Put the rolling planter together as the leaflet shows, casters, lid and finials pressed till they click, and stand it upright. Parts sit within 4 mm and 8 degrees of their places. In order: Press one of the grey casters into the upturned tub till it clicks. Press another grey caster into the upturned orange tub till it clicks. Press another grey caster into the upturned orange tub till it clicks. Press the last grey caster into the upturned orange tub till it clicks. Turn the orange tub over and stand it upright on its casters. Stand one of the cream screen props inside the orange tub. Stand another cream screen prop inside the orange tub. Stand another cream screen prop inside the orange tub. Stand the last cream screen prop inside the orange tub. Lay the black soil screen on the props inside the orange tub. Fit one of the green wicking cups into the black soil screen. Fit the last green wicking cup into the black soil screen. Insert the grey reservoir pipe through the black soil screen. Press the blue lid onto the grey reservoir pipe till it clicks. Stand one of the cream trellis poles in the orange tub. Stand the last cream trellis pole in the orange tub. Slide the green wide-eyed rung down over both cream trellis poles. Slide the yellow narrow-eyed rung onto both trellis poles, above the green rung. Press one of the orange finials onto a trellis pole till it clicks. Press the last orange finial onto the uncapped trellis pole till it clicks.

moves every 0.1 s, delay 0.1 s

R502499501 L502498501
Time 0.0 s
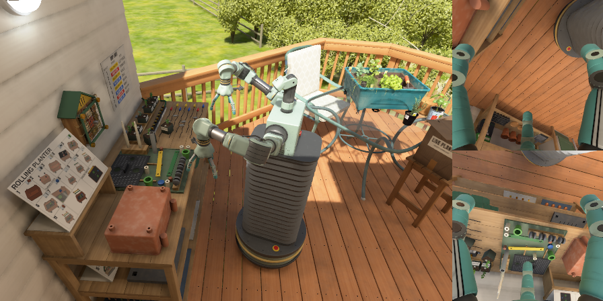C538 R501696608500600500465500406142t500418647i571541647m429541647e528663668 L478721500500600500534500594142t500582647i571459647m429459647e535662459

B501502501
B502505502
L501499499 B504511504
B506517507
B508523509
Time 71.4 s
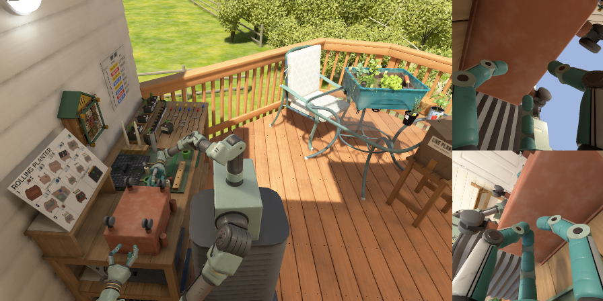C538 R400774523494505400500600505008t500494648i519511647m493505649e461731571 L394775420506500600414450505062t500539647i534481646m466481646e460771348

Ri496497500
Ri496497500
Ri496497500
Ri495498500
Ri495498500
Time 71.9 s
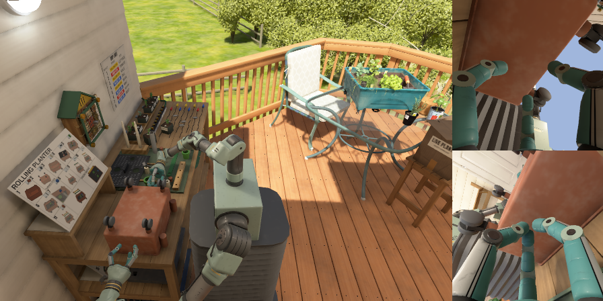C538 R400774522494505400500600505003t500494647i513507647m493505648e461731571 L394775420506500600414450505062t500539647i534481646m466481646e460771348

Ri495498500
R501498492i495497500 L502499505
R501498482i495497500 L502499516
R500498474i495497499 L503499524
R500498473t500504498i496497498m506497497 L503499526
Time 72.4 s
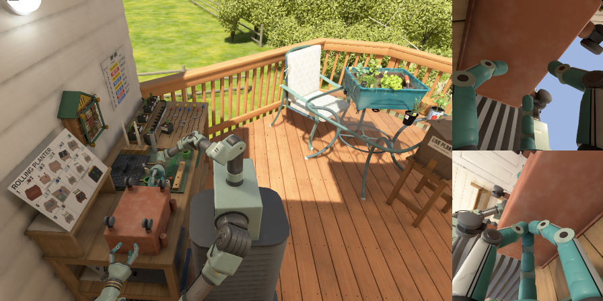C538 R400774519495505400500600505000t500493648i508505648m493504648e461731571 L394775423506500600414450505062t500539647i534481646m466481646e460772349

R500498476t500505497i495497496m507496496 L503499522
R500498481 L502498517
R500495483i497498498m505497498 L503495515m500500501
R500491483t500504499m505496498e494496499 L503491515i500500501
R500485483498499499500 L503485515500501499500t500501501i501500502
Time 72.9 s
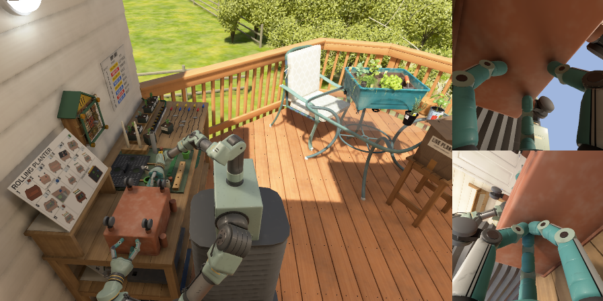C538 R400774514494506400500600506000t500495646i507505647m494505647e462730571 L394775428505500600413450505062t500538646i534480646m466480645e460773352

R500478484497499497500 L504478516500501497500t500502501m499501502
R501472484496499494500 L506472516500501494500
R502469484496499490500 L507469516501501490500i498501501m496502503
R503467485495499485500 L507468517501501486500t500503501i497501501m495502503
R503467485495499481500 L507468518500501481500i496501501m494502503
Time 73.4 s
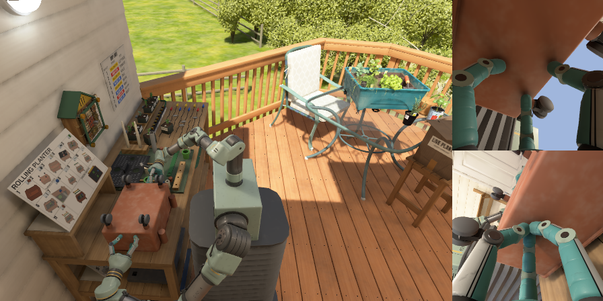C538 R400765515493505400512599504000t500496646i508506647m495506647e464724574 L394766428505501600408461505062t500539646i537480646m470480645e459772350

R502469486495499479500 L507468518500501479500m493501503e493500509
R503471486495499477500 L507470519500500477500t500502501i495501501m492500504
R503474487495499477500 L507474519500500477500t500503501m491499504
R504478487495498477500 L507479520500500477500
R504483487496498477500 L508484520500500477500t500502501i495501501m489497504
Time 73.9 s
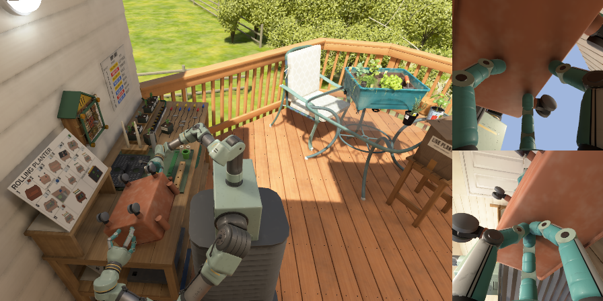C538 R400756516493502400541591499000t500496646i508506647m495506646e467720577 L395756430505501600401490505062t500541647i536479647m470483645e458771349

R504488488496498476500 L508489520500500477500t500501501
R504492488497498476500 L508492520500500476500i494502501m488495504
R504493488497498476500e492496497 L508494521500500476500m487494504
R504493488497498477500 L508495521500500476500m486493504
R504493488497498477500 L508495521500500477500t500499500i494503501m486492504
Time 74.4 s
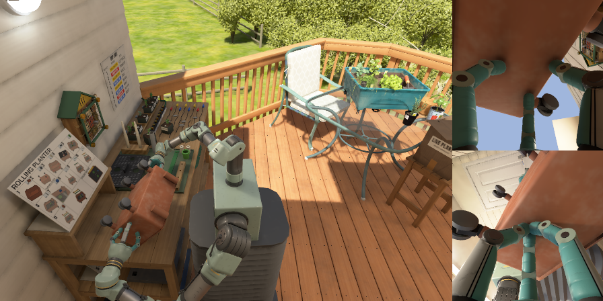C538 R402754519494501400572569496000t500496646i508506646m495506646e468718577 L397754432506501600404529505062t500541647i535479647m469484646e458771350

R504494488497498477500 L508495520500500477500t500500499i495503501m485490504
R504494487497498477500 L508495520499499477500m484489504e499507514
R504493487497498477500 L508495520499499477500m484489503
R503493487497498476500 L507496520499499477500t500499500m483488503
R503493486497498476500 L507496519499499477500i497503501
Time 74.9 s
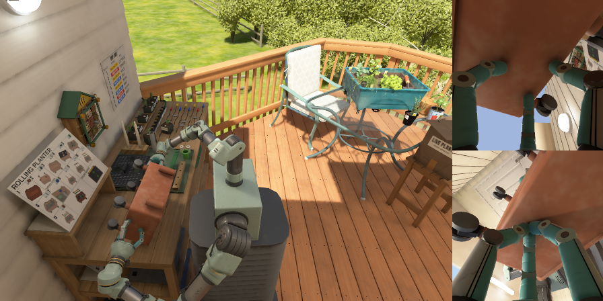C538 R403753521494501400592540495000t500496646i508505646m496506646e469717578 L399753434506500600420560505062t500541646i533480646m466483646e459772351

R503494486497498476500 L506496519499499477500m484488502
R503494485497498477500 L506496518499499476500m485488502
R503494485497498477500 L506496518498499476500i500501502
R502494485497498477500 L506496517498500477500i502500502m487488502
R502493484497498476500 L506496517498500477500i503499503m489489502
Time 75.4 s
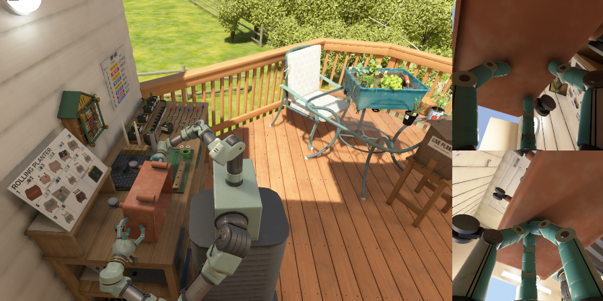C538 R404753522494501400600505494000t500496646i508505646m496506646e469716578 L399753436505500600446584503064t500540647i531483645m461479647e459772351

R501493484498498476500e489495496 L506497516498500477500i504498503m490490502
R501494483498498476500e489495496 L505497515498500477500i505497503m491490502
R501494482497498477500 L505497515498500477500t500501500i506496503m492491501
R501494482497498477500 L505497515498500477500i507495503m493492501
R501494482497498477500 L505497515498501477500i508495504m494492502
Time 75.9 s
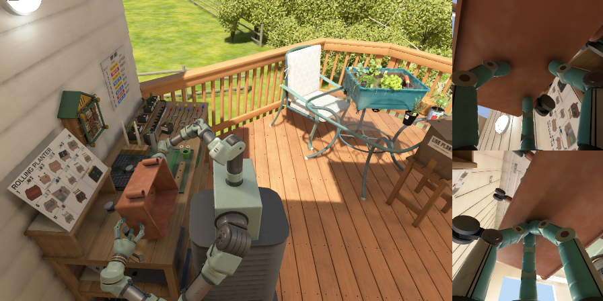C538 R404753523493501400595470493000t500495646i508505646m496505646e468714578 L399753436504500600478598501065t500541646i531483645m460477647e460772351

R501493482497498476500 L505497515498501477500i509494504m495493501
R501493482497498476500 L505497515498501477500i510493504m496494501
R500493482497497476500 L505497515498501477500i511492504m497494501e495503511
R500494482497497477500 L505497515498501477500i512491505m497495502
R500494483497498477500 L505497515498500476500t500501501m498495502
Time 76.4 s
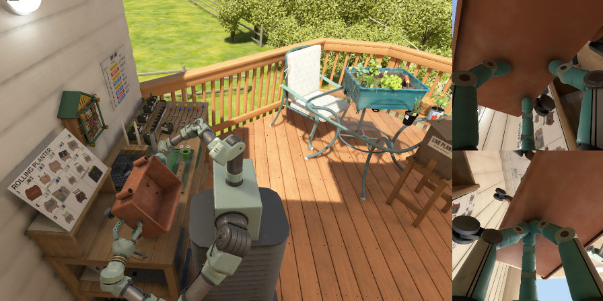C538 R404753523494502400579439494000t500495646i508504646m496505646e468714578 L399753436505500600513599500066t500541646i532483645m461477647e459773351

R501493482497498477500 L505496515498500476500i513489504m499496502
R501493482497498476500 L505497515498501477500i514489504m499497502
R501493482497498476500e487495495 L505497515498501477500i515488504m500498501
R500494482496498476500e486495494 L505498515499501477500i515487504
R500496482497498477500e486497494 L505500515499501477500t500502500i517486503m500499500
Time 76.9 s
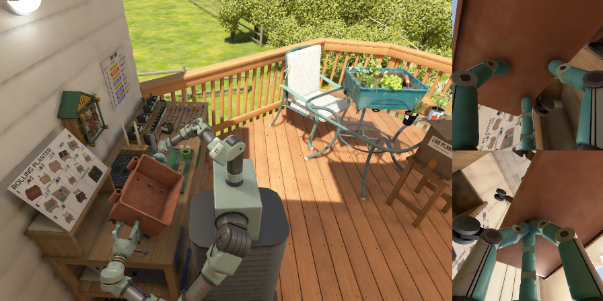C538 R404753523493502400555417495000t500494647i508504646m496505646e468713578 L399753436504500600544590498065t500540647i532483646m461476648e459772350

R500499482497498477500e489504495 L505503515499501476500i517485503m501500500
R500503482498498477500e490507495 L505507515498501476500i518485503
R501508482498498476500 L505511515498501476500i518484503m502501501
R500511482498498477500 L505514515498501478500t500503501i519484502m502502500
R500514482498498480500 L505517515499501480500i519483502
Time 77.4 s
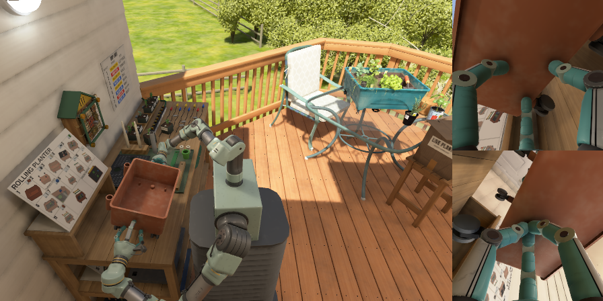C538 R404757523494503400523403495000t500494647i508503646m495504646e466713577 L399757436504500600573569497066t500540646i533482646m462476647e460773350

R500515483499499484500 L505519515499501484500i520483502m502503500
R500517483500499487500 L505520516499501488500m503503500
R500516483500499491500e488512492 L505520516499501491500t500503501
R500516482500498494500 L505520515499500494500m503503500
R500514482 L505518515t500501501i509493502m502503500
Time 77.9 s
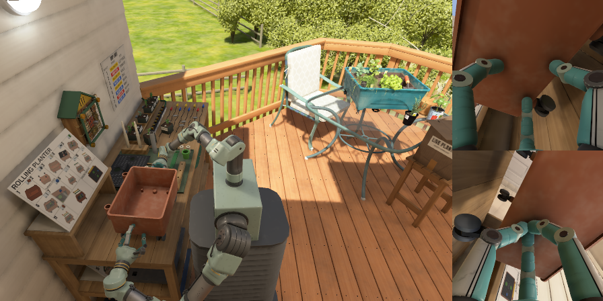C538 R404768523494507400501400493000t500493647i508503646m495503646e462718575 L399767436505500600586551496071t500541646i538477647m462477647e462775351

R500512482499499499500 L505516515t500498500i499500500m503503499
R499508482499499500500 L504512515i497502500
R499504482 L504507515i497502500m502501500
R500501485 L503503513
R500499488 L503502509
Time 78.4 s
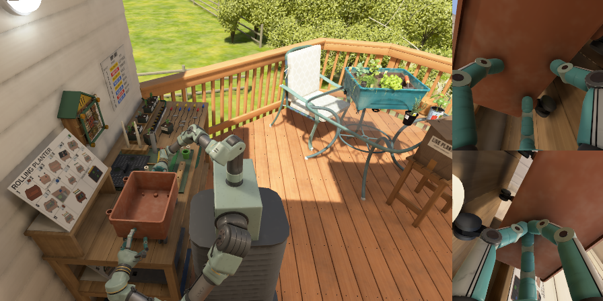C538 R404773523494508400501400492000t500493647i508503646m495503646e460721573 L400772436505500600586550496069t500542646i538478645m464479645e463776352

R500498493 L502502504
R500498498 L502502499
R501498504 L501501494
R501498509 L501500488i496502500m500501500
R502498510 L500499486500500500500t500502500i500500501m499500500
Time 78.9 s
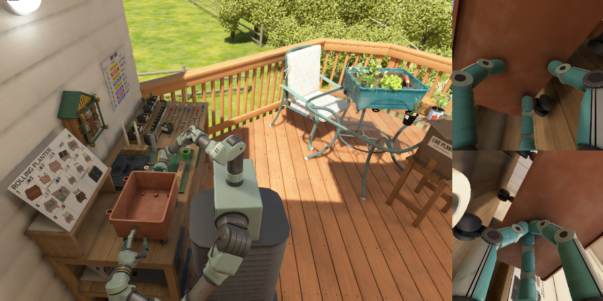C538 R404773523495507400500400493000t500494648i508504647m494504648e459722572 L400773435505500600586550496065t500540646i536479646m465479646e463776352

R502498507
L501498496t500502500
R501498501
hold
hold
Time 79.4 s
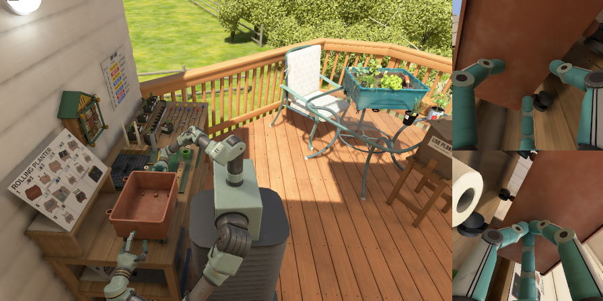C538 R404773526495506400500400493000t500494648i508504647m494504648e459722572 L400773432505500600586550496067t500542646i536479647m464479646e464775350

R501490504t500504498 L502498494
R502482510501500500500t500497499i502501499m499500499 L503497488e501499497
R504478517505500503500t500484500i512507500m487507500 L503497483
R506481520510499507500t500477499i518510500m480511499 L504496481
R507486521517497513500t500481499i516509500m482510499 L506496478
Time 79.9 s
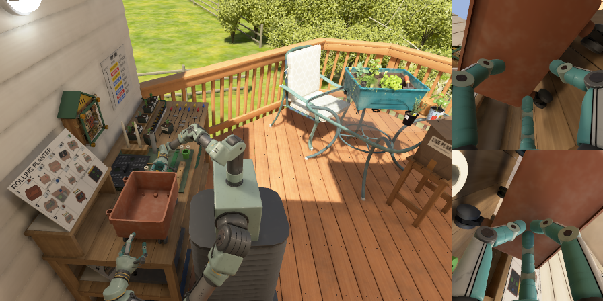C538 R405768530495510401502400490015t500484647i514508647m488507647e461720574 L400773429505500600586550496067t500542646i536479647m464479646e465775349

R506490518524495518500 L507495475
R506492516528493521500t500496500i504503500 L509495472
R505493515530491522500 L512494471
R505493516531488522500 L515494469
R505494516531486521500 L517493469
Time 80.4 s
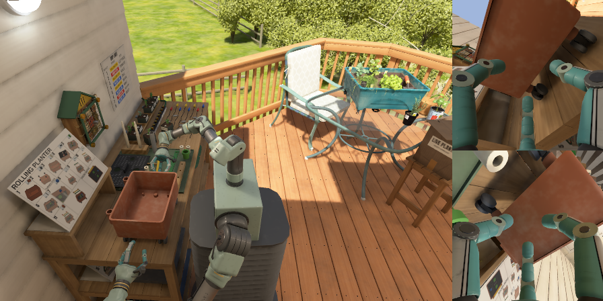C538 R407766539497548412535418454045t500469646i526515647m474516646e473709580 L404771416505500600586550496067t500542646i536479647m464479646e470773339

R505494515531484520500 L519493469
R505495515531483518500 L521492471
R505495515531481516500 L523493473e521497482
R505495515531480515500 L523493475
R505496515531478513500 L523493479
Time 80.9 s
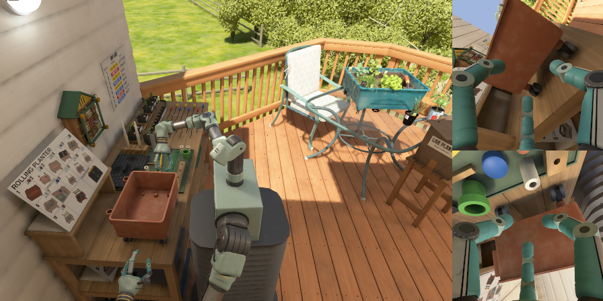C538 R409765547499582442567458439046t500469647i526515647m473516646e480704582 L413768404505500600586550496067t500542646i536479647m464479646e479771330

R505496514530477511500 L521493481
R505496513529477508500e496490498 L519494484
R504496512527478506500e493489497 L517495487
R504496511524481504500 L516496489
R504497509520484502500 L514496491
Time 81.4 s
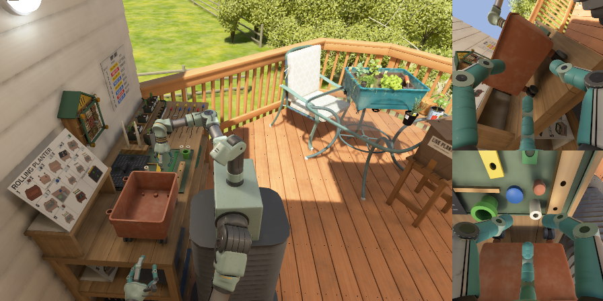C538 R411764554500598480588491454046t500469647i526515647m473516646e479701582 L421766398505500600586550496067t500542646i536479647m464479646e487769324

R503498506513490501500 L510497494
hold
hold
hold
L501499499
hold
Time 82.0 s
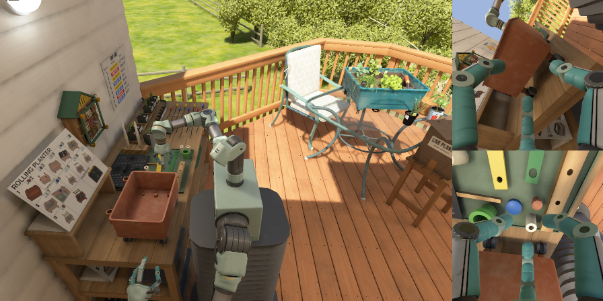C538 R411764556501600491592496461046t500469647i526515647m473516646e478700582 L423766396505500600586550496067t500542646i536479647m464479646e489769323

hold
R501498499
R501495499e498495499 L501495500e498497501
R501488499e498488499 L501489500e498490501
R501480500e498480499 L501480500e498482501
R501472500e498475499 L502473499e498476500
R501468500e498473499 L502468499e498473500
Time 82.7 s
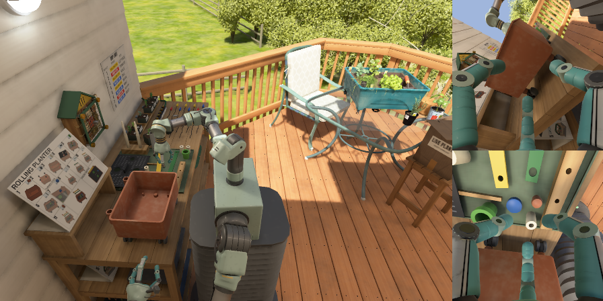C538 R411761556501600491592496461046t500469647i526515647m473516646e478697582 L423763396505500600586550496067t500542646i536479647m464479646e489766323

R501468499e498472499 L501468499e498472500
R501470499e498472499 L501470499e498472501
R502471499e498471499 L501471500e498472501
R502472499e498471499 L501472500e498473501
R502472499e498472499 L501473500e498474501
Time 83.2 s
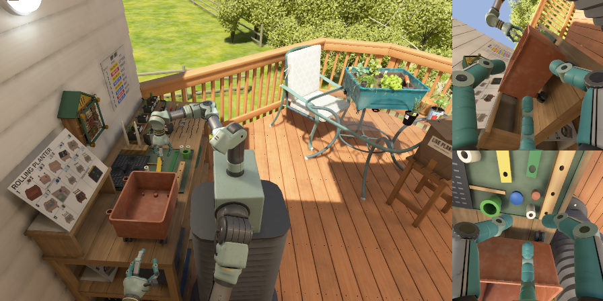C538 R411747556501600491592496461046t500469647i526515647m473516646e478683582 L423748396505500600586550496067t500542646i536479647m464479646e489751323

R501474500e497474499 L501474499e498474501
R501472500e497473499 L501473499e498474501
R501472500e497473499 L501473499e498474501
R501473499e498473499 L502474500e498474501
R501476499e497474499 L502477500e498475501
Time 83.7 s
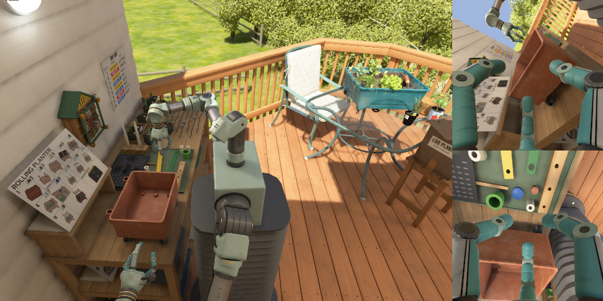C538 R411737556501600491592496461046t500469647i526515647m473516646e479674582 L423738396505500600586550496067t500542646i536479647m464479646e489742323

R501482499e497476499 L502482500e499477502
R502489499 L501489499e498486502
hold
hold
R501498500
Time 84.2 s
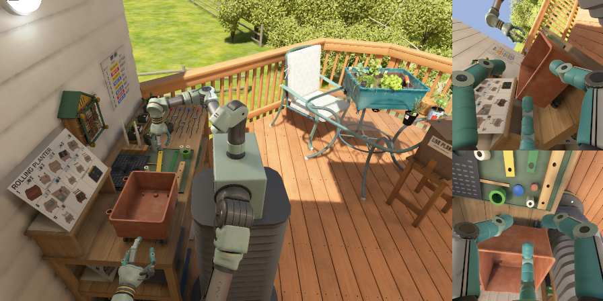C538 R411730556501600491592496461046t500469647i526515647m473516646e478665582 L423731396505500600586550496067t500542646i536479647m464479646e489734323

hold
hold
hold
B499498502
B497493508
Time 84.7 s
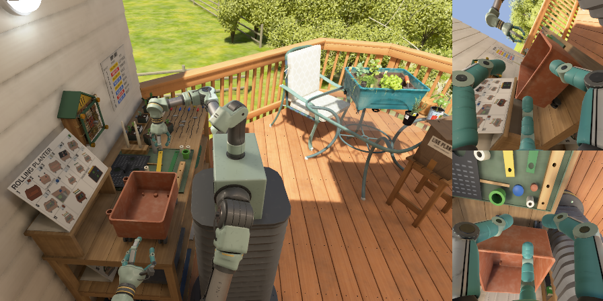C538 R411730556501600491592496462046t500469647i526515647m473516646e478666582 L423731396505500600586550496067t500542646i536479647m464479646e490734323

B493484516
B489474525
B485465534
L503497506 B482457542
B479451549
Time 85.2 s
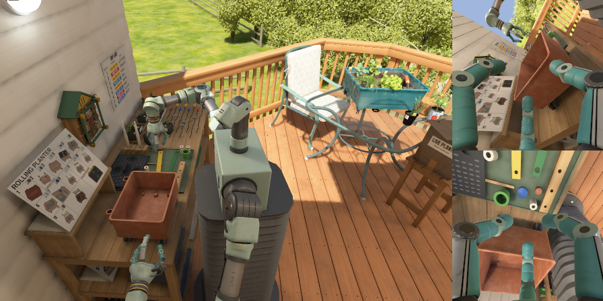C538 R405730560501600492596496472046t500469647i526515647m473516646e469666593 L434731402494500600586550505067t500542646i536479647m464479646e507734337

B478446554
B477441558
B476438561
B475438563
B475438562
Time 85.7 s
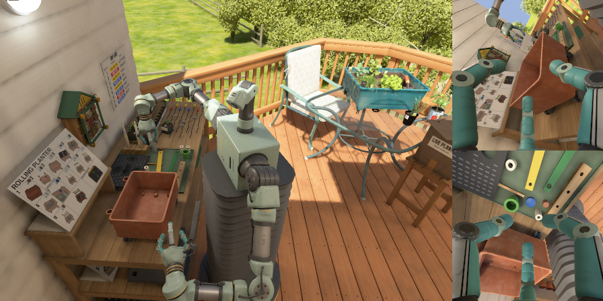C538 R391730565503600492600496491046t500469647i526515647m473516646e450666608 L451731416475500597584550522067t500542646i536479647m464479646e533734362

B476439560
B477442557
B478447553
B480453547
B483460540
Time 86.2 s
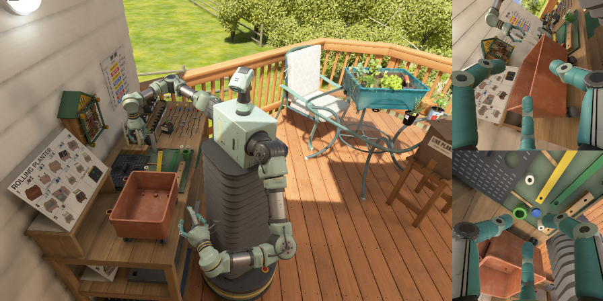C538 R375730568505600493599496514046t500469647i526515647m473516646e420665624 L467731437453500588576550540067t500542646i536479647m464479646e562734407

B487468532
B490477523
B494486514
hold
hold
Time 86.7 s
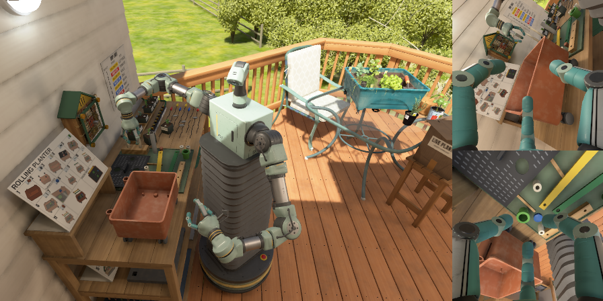C538 R369730568506600493598496522046t500469647i526515647m473516646e410665627 L472731444446500584573550546067t500542646i536479647m464479646e568734422

hold
hold
hold
R502500502500499500500 L501498503
R508504497500495500500
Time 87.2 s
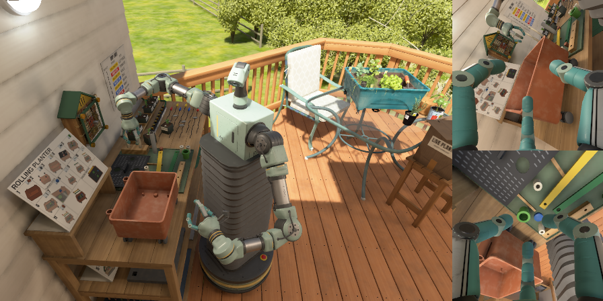C538 R370730568505600493598496522046t500469647i526515647m473516646e410666627 L472731443446500584573550546067t500542646i536479647m464479646e568734422

R515510491501490500500
R524516486501485499500
R531522482501480499500
R538528479501475498500
R543533476500471498500
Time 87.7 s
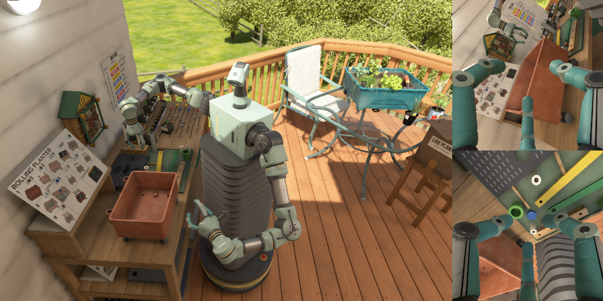C538 R380738562508600497590494544046t500469647i526515647m473516646e408666625 L472731443446500584573550546067t500542646i536479647m464479646e568734422

R546536474500469497500
R548538474500468496500
R548539473500467496500
R548540473499467496500
R545541474498468495500
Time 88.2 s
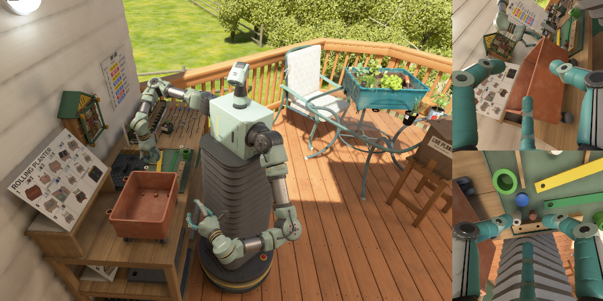C538 R397753551513599502562490577046t500469647i526515647m473516646e403668617 L472731443446500584573550546067t500542646i536479647m464479646e568734422

R542542477498469495500
R535541481498472495500
R527539486498476496500
R517534491498480497500
R510528496498485497500
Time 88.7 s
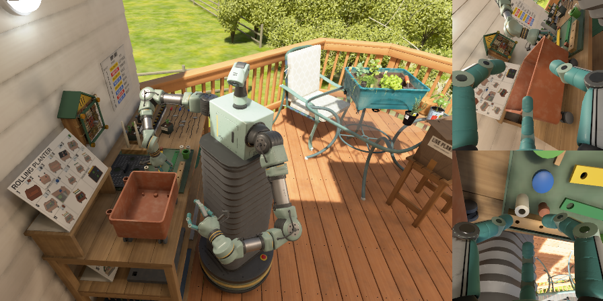C538 R413772543518598507524489597046t500469647i526515647m473516646e395675599 L472731443446500584573550546067t500542646i536479647m464479646e568734422

R505518499499491498500
R502508500
hold
hold
hold
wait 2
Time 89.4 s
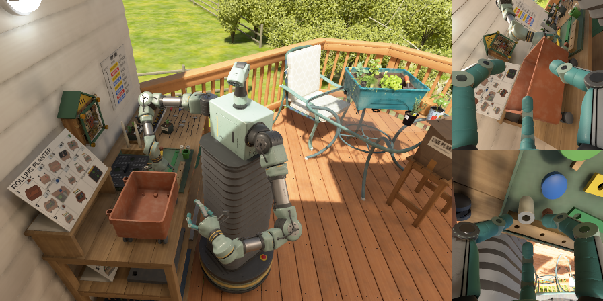C538 R414778542519598508513489599046t500469647i526515647m473516646e394680594 L472731443446500584573550546067t500542646i536479647m464479646e568734422

R500499501
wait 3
R501507500500499500500
R502514500
R502519499
R502518499t500504500i497498500m503498500
R501515500t500505500i496497500
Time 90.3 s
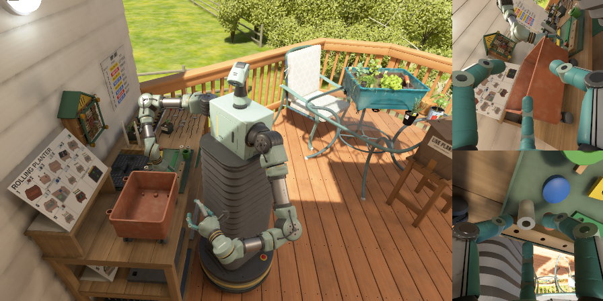C538 R415782542520598508512489599046t500469647i526515647m473516646e393682593 L472731443446500584573550546067t500542646i536479647m464479646e568734422

R501510501t500505500i496497500m503498500
R501505501t500505500i496497500m503498500
Rt500505500i496498500m503498500
Rt500505500i495498500m503498500
Rt500505500i495498500m503498500
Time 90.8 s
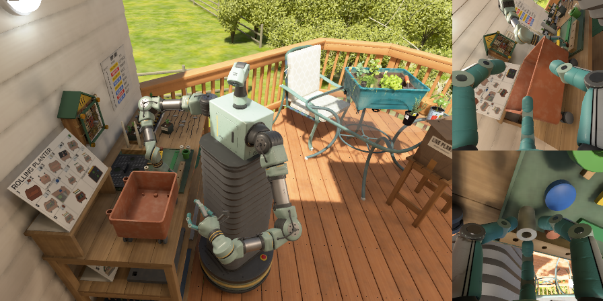C538 R415787542520598508512489599031t500478647i520511647m478513646e393685591 L472731443446500584573550546067t500542646i536479647m464479646e568734422

Rt500505500i496497500m503498500
Rt500505500i496497500m503498500
Rt500499500i500499500m504498501
Rt500503498i495497497m503498498
Rt500507496i491495495m507496496
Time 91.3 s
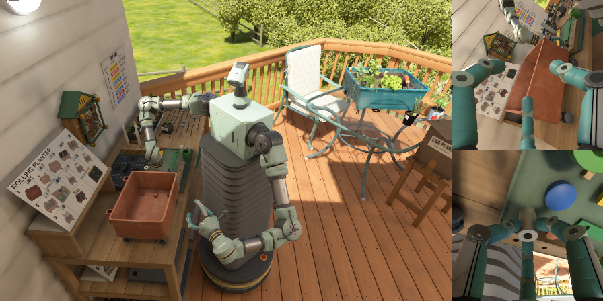C538 R415787541519598508512489599025t500481647i517510648m481511647e393685591 L472731443446500584573550546067t500542646i536479647m464479646e568734422

Rt500509496i489494495m508496496
R501496500t500507497i492495496m506497497
R501491500t500506498i493495497
R501483500499497501500
R501473501498491501500e501489507
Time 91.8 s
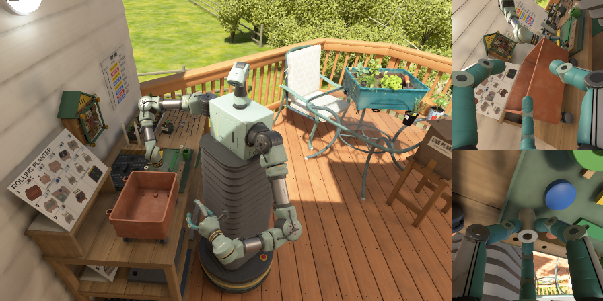C538 R415786541519598508512489599023t500482646i516510646m482510646e393685592 L472731443446500584573550546067t500542646i536479647m464479646e568734422

R501463501498483502500e500482509
R501454500497476502500
R500447499497470503500
R500439498497466503500t500507497i491494496m507496497
R498435496497463503500t500508497i490494495m508495497
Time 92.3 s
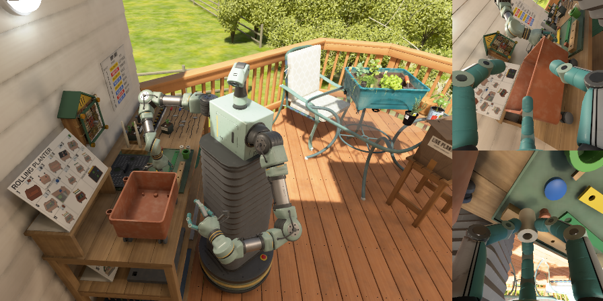C538 R415770541514599509486493599023t500482646i516510647m482511646e394676596 L472732443446500584573550546067t500542646i536479647m464479646e568735422

R497434494498461502500t500509496i489493494m509494496
R493435490499461502500
R489437484500461502500i490493495
R483443475501461502500
R476452466501461502500e501458464
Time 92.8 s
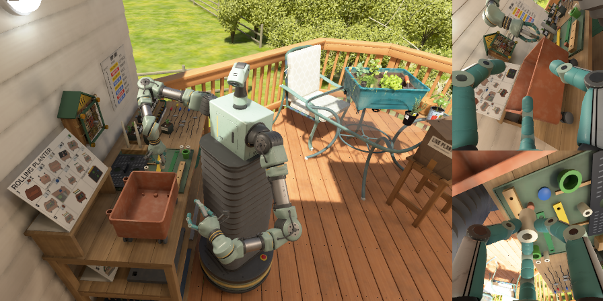C538 R412742538505599511435495576022t500482646i516509646m482510646e395658595 L472731443446500584573550546067t500542646i536479647m464479646e568735422

R469464458502461502500t500508497i491494496m509496497
R465477452503460502500t500509496i490493495m510495496
R463492450503460502500
R463506451504461501500
R468523459504462501500
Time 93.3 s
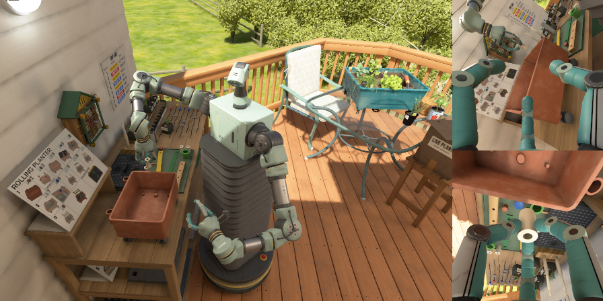C538 R396728517493599514403491521022t500482646i516510646m482510646e395643572 L472731443447500584573550546067t500542646i536479647m464479646e568734422

R478540471505464501500
R488550484503471501500
R496553494502483501500e492541482
R499547500
R501538502
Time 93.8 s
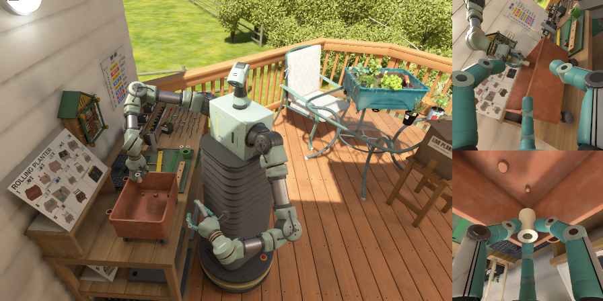C538 R388744507487598516403490480022t500482646i516510646m482510646e393652560 L472732443446500584573550546067t500542646i536479647m464479646e568734422

R500526502t500506498i493495497m506496498
R501514501
Rm506496497
hold
hold
